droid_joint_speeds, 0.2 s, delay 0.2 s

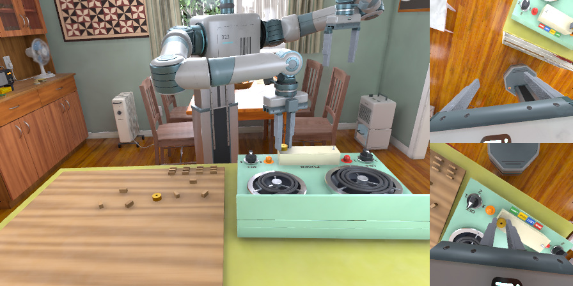R joints 81 30 -84 101 -98 93 -102, 603 -124 122, 1 -1 -100, 15 99 0, 26. L joints 110 54 -86 125 -69 99 -107, 459 263 329, 0 0 -100, 0 -100 0, 128. Torso joints 773. Base. Camera 1249 -691 507, -82 41 -40, 47 88 -5

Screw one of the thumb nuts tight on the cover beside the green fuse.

[-0.08, -0.01, 0.12, 0.00, -0.06, 0.09, 2.08, 1.00, 0.00, 0.00, 0.00, 0.00, 0.00, 0.00, 0.00, 0.00, 0.000, 0.000, 0.000, 0.00]
